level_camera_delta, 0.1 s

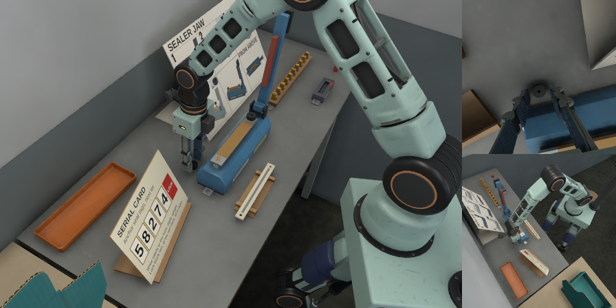R -38 805 739, 0 100 1, 48 -1 88, 38. Base. Camera 841, 6 72 69, 100 -8 0

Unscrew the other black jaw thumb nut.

R500466500500500500500 B500500500
